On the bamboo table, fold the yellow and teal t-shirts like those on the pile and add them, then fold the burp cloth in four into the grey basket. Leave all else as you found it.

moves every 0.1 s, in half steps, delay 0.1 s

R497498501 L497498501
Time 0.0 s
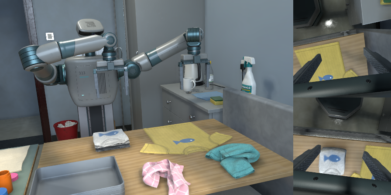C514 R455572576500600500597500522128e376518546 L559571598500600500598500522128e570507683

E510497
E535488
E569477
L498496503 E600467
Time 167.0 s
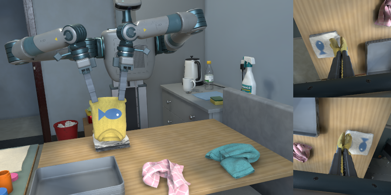C514 R447562512518598505474499597006e362511550 L471563519483599496527500404005e554488568

hold
hold
hold
R502498501496500499500 L502498501496502499500
R503500497491500497500 L503498499492502497500
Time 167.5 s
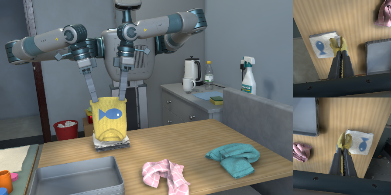C514 R447562512518598505474499596006e362511550 L471563519483599496527500404005e554488568

R504502495485500495500 L504500495485502495500
R503504492480500495500 L506502494480500495500
R503506492477500494500 L507504492477500494500
R505508493475500493500 L507504492474500495500
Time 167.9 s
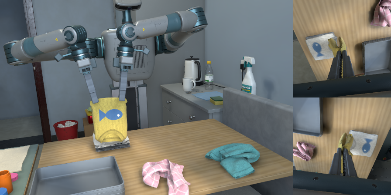C514 R447563511520598499474506596006e360511551 L472564518486598490526494404005e555487568

R504510495475500493500 L506506494474500495500
R503510497475500491500 L505508498475500493500
R502512501475500491500 L503510499475500493500e494480504
R501514503475500493500 L502510501475500493500e492482504
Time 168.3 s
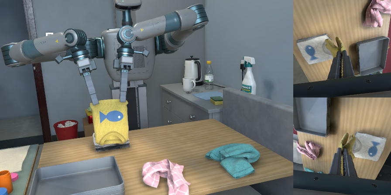C514 R448565510523596486474520594006e355513554 L473565517489597477525480405005e556484569

R501514504475500493500 L501512504475500493500e490484503
R502516505475500493500 L500514506477502494500e489488502
R502518505475500493500 L500516506477502494500
R502518507477500494500 L500518506477500494500
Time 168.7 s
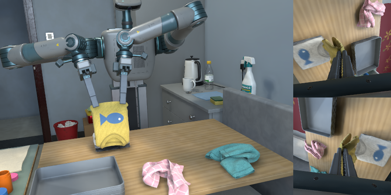C514 R448568510528592471476535590006e350516558 L473568517493592462524465410004e554481570

R500516506479500495500 L500518506479500495500
R500512506485500495500 L499514508482500496500
R501506504491500497500
R501502504494500498500
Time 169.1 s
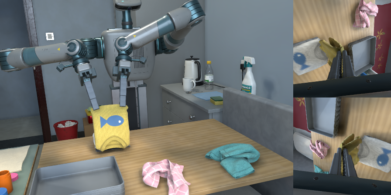C514 R447571511530587462477546586006e347519561 L472571518495588452523454414004e552479570

hold
hold
hold
L501498503
hold
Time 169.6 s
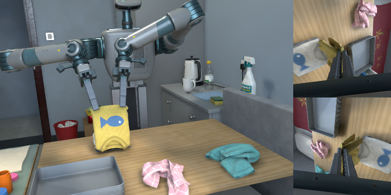C514 R447571511531586460477547585006e346520562 L472571518496587451523453415004e552479570

hold
L503498503
L504500501
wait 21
R505502493 L504502495498500499500
R507510486497500501500 L507508487496500501500
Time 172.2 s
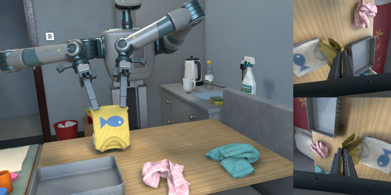C514 R447571511531586460477547585006e346520562 L472571517496587451523453415004e552480570

R507524481496500501500 L508522484494500500500
R505534485494500500500 L507532486492498499500
R501536504 L501534504
R494530528 L494528528497500501500
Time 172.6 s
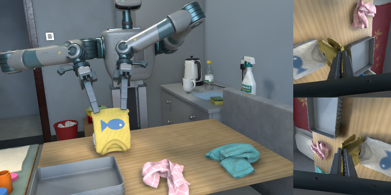C514 R448573508531586459477548585006e347522561 L473573515496586449523452415004e552482569

R488520547500500500500e481504517 L488520547e489506496
R486512559502500501500 L486512559504500501500
R487506561504500501500 L487508561
R485506560506500502500 L487508561506500500500
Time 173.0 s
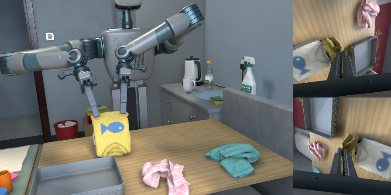C514 R447578513531586458477549584006e344523563 L472578520495585448523450416004e550484568

R487512561 L487512561506500502500
R487518561506500502500 L488516559506500502500
R486522559506500502500 L486522559506500502500
R486526557506500502500 L486526557506500502500
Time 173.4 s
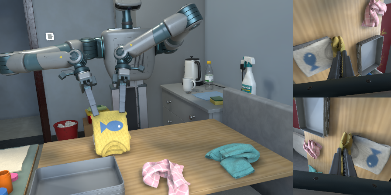C514 R444580523530587461477547585006e341524566 L469580529495587451523453415004e549484568

R488530553506500502500 L487530555506500500500
R488534553506500502500 L488534553506500500500
R488536551506500502500 L488536551506500502500e482524491
R488536551506500502500 L488538551506500502500
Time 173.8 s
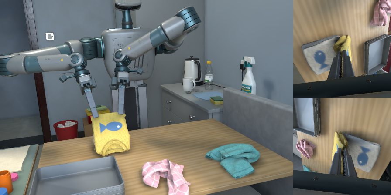C514 R442585531529588463476544587006e339526569 L467585538495588454524456413004e546487567

R490538547506500502500 L490540547506500502500
R490538545506500502500 L490540545506500502500
R490536539506500502500 L493536538
R493528532 L494528530504500501500
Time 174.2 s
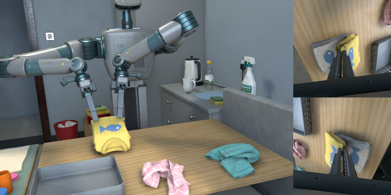C514 R440591538528590466476541588006e337528571 L465591545494590456524459412004e544491565

R497518520 L497516520
L498508512
hold
hold
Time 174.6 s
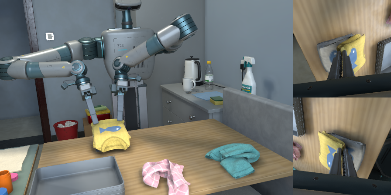C514 R439595542528590467476540589006e336530572 L464595549493590458524460411004e542494565

hold
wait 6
R499502508502500501500 L499502508502500501500
R497508514504500499500 L497508514504500501500
R495516521508500501500 L495516521508500503500
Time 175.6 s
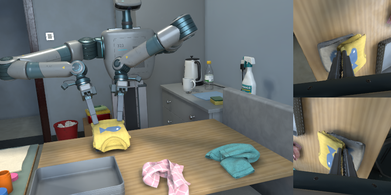C514 R439596542528590468476539589006e336530572 L464596549493591458524461411004e542495565

R492522529512500502500 L494522528510500501500
R492526533512498502500 L493526532512500502500
R492528535514498503500 L492530535512500502500
R492530535511500504500 L492530535512500502500
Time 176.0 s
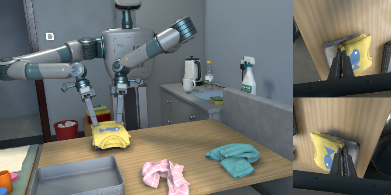C514 R437599546527592473475534591006e335531573 L463599553492593463525466409004e542497564

R491528533509500503500 L491530533509500503500e493524495
R493526527508500503500 L493524527508500503500
R495520521 L494520523506500502500
R497512514504500501500
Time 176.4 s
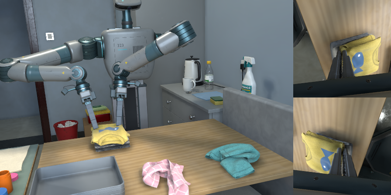C514 R436604551526594478474528592006e335532574 L461604558491594468525471408004e541501563

L499506508
hold
R501500504
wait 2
R498500512508500503500 L500500511509500503500
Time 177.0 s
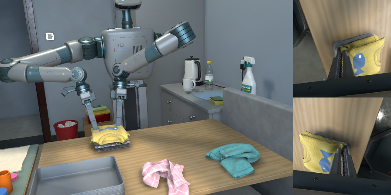C514 R436605552526594479474527593006e335533575 L461605559491595469525472407005e540503563

R498500518513500505500 L500500517515500505500
R498500516513502505500 L500500517515500505500
hold
hold
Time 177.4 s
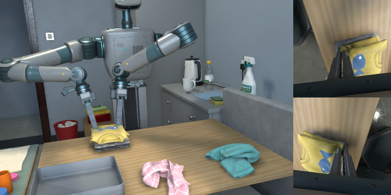C514 R435605554524596484474523594006e335532574 L460605560489596474526478406005e543503563

hold
hold
hold
R501492509508498503518 L499492508506500502519
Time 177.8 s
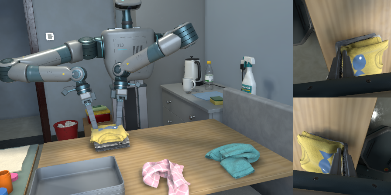C514 R435605554524596485475521594006e335532574 L460605561488596476526480406005e543503563

R499478515513498505524 L500480513513500505526
R498448516521498507500e512464477 L498448516520500505500
R500418513523500508500 L506418513524500504500
R500404500519500511500 L528400506521500501500
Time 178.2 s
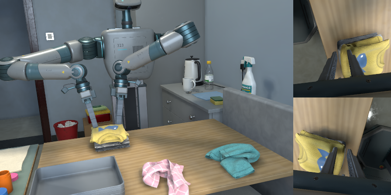C514 R435601556522597492474513596030e336530572 L460601563487598483526487404031e545502564

R498408489513500511503 L554402498518500498500
R497424478507498511500 L580416490512500496500
R496438469505500510500 L598430486510498495503e592452533
R496450464503500510500 L608442483e595460538
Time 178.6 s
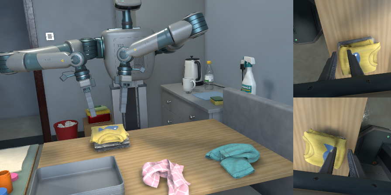C514 R434588554516599499473505596033e339523568 L468587562488599492526495404031e555493567

R497456461503500510500 L613450481506498494504
R497462461501500509500 L616458479506500494500
R499464460501500509503 L617460476506500494500
R499466460501500509500 L618462474506500494500
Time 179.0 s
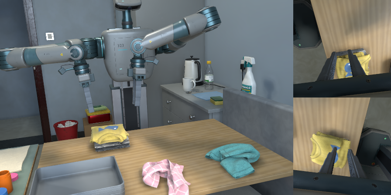C514 R433581547511599501473502596034e343519564 L486579558490599495527498404035e571487573

R502464458501500509500 L618464472506500494500
R502464458499500508500 L618466467e580490550
R502464458 L615466462504500495503
R504464459498500506500 L615466458
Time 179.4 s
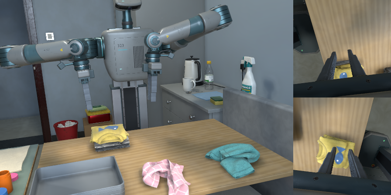C514 R433576540507600502473500596036e347516561 L505574553493600498527500404035e585485581

R504466459 L613468455499500496500
R506466458499500504500 L612468453499498496500
R506468458499500504500e526478481 L611470450499500496500
R506468458499500504500 L610472448e539500533
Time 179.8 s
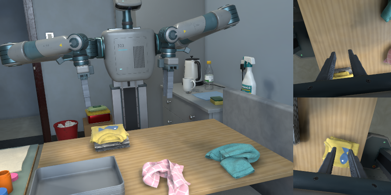C514 R434571533505600501473500596036e350513558 L522569546495600499527500404038e596485589

R505470457499500504503 L609474445501500496500
R505472457499500504500 L608476441499500496500
R505474457499500504500 L607480438499500496500
R509476457 L606482436499500496500
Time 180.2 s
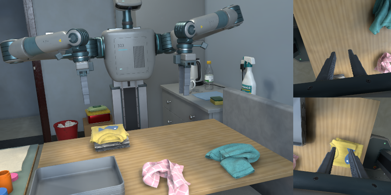C514 R435566526503600501473500596039e354510555 L539565536496600499527501404038e603485595

R509478457499500504500 L604484435499500496503
R509480457 L602486432499500496500e499510496
R508484458499500504500 L598490433499500496500e494508492
R506486464 L586492441
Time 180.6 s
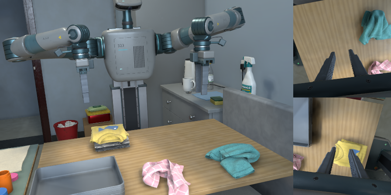C514 R436563519501600501473499596039e358508553 L556562525498600500527501404041e605487596

R506490472 L567496454
R504492482497500501500 L542498470
L522498486499500497500
hold
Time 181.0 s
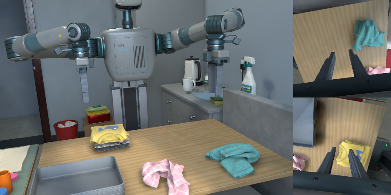C514 R437562514500600501473499596039e361507551 L566562518499600500527501404041e605488595

R499498502
hold
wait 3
L497498501
hold
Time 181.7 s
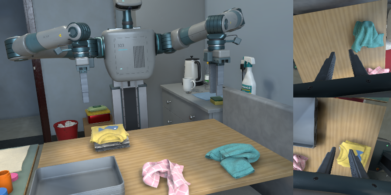C514 R437562514500600500473500596039e361507551 L567562518500600500527500404041e604488595

hold
hold
hold
R520498498498498499500
R544498494497498497500
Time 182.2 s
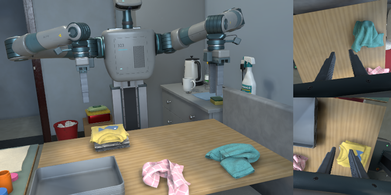C514 R437562514500600500473500596039e361507551 L567562517500600500527500404041e604488595

R576500489493496495500
R602502483492494493500
R618504478490492492500
R625506476490492492500
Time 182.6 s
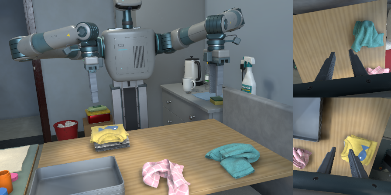C514 R449562512502600497470504595039e368507547 L567562517500600500527500404041e604488595

R627508477488492492500e598500463
R628508475488492492500
R626510473489492490500
R625510470489492490500
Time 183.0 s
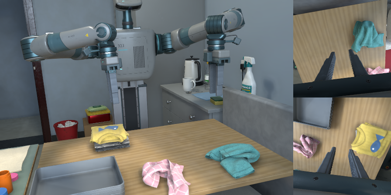C514 R466563508506600493467509594039e383508541 L567562517500600500527500404041e604488595

R625514470489492490500
R624516467487492489500
R624520467485492488500
R623524465483490488500
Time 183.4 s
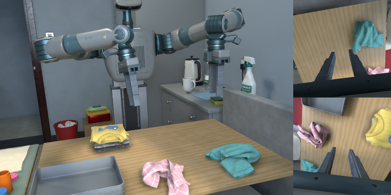C514 R489566502512598487463517591039e398509537 L567562517500600500527500404041e604488595

R621530464482488485500e586526492
R617538463480486484500
R613546462480486484500
R610554460480486484500 L497498503
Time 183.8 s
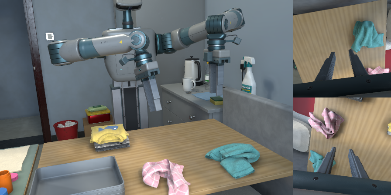C514 R509571496520596479459528587039e412513536 L567562517500600500527500404041e604488595

R606558459482486485500
R601560459482486485500
R585554464485488488500
R567544473487490489500
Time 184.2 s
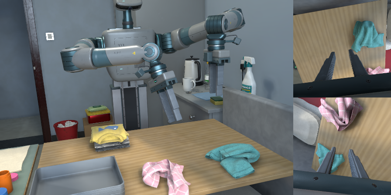C514 R526581490529592473455538581039e424520536 L567562518500600500527500404041e604488595

R540526482
hold
hold
hold
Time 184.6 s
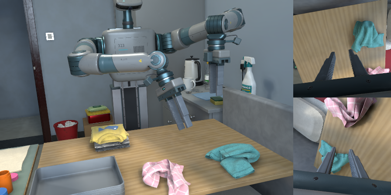C514 R533585487533589470454543577039e430525537 L567562518499600500527500404041e604488595

hold
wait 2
R495498502
R493498502
hold
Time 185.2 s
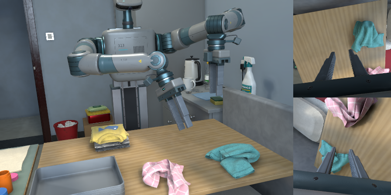C514 R533585487533589470454544577039e430525537 L567562518499600500527500404041e604488595

hold
hold
hold
R501498503503506499500
R507500505505512498500
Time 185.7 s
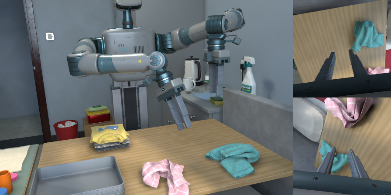C514 R532586487533589470454544577039e430525537 L567562518499600500527500404041e604488595

R515502505508522494500
R521506507511530493497e536506506
R523510508513536492500e540506508
R523514508514540490500
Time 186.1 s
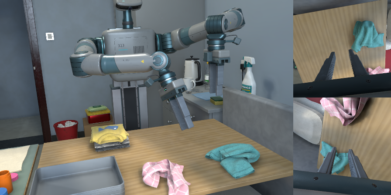C514 R535586487532590470465541584036e432526538 L567562518500600500527500404041e604488595

R524516511514540490500
R525518509514540490497
R525520509514538490500
R525522509514538490500
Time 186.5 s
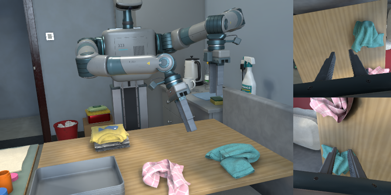C514 R539589488531591470483536592033e438527539 L567562518500600500527500404041e604488595

R523524508514540490500
R525524509516540491497
R523526508516540491500
R525528509514538490500
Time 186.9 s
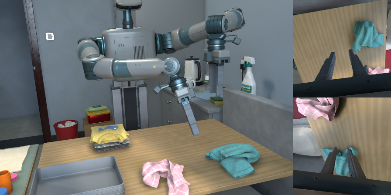C514 R543593489529591472506528596030e444531541 L567562518500600500527500404041e604488595

R523530508514538490500
R525530509514538490500
R525532509514540490500
R525532507514540490497
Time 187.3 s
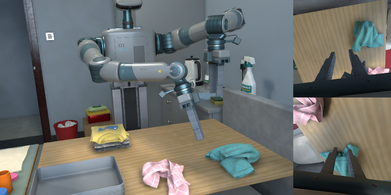C514 R547599490528593474530518594030e450534543 L567562518500600500527500404041e604488595

R524536504514540490497
R524540504512540489500e551516522
R523546502512540489500
R523546500512538491500
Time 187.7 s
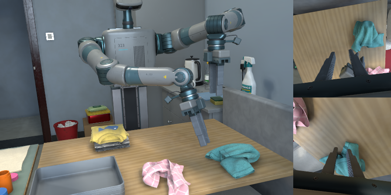C514 R551604491527593475548509587027e457537547 L567562518500600500527500404041e604488595

R520540497509534493500
R517532500508526494500
R510520501504518495500
hold
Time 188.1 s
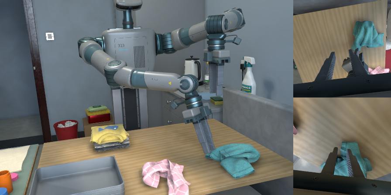C514 R556612490526594476565501576027e465539551 L567562518499600500527500404041e604488595

hold
hold
hold
hold
R495512509
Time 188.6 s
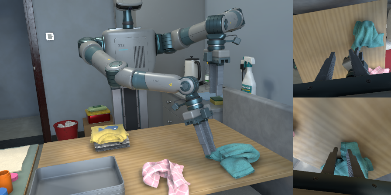C514 R556613490526593475568500574027e466540552 L567562518500600500527500404041e604488595

R493524514
R491524514
hold
R496504505
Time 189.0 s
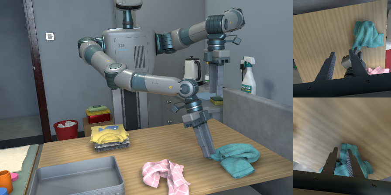C514 R555616491526593475567501574027e465542552 L567562518499600500527500404041e604488595

hold
hold
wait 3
R497500501
hold
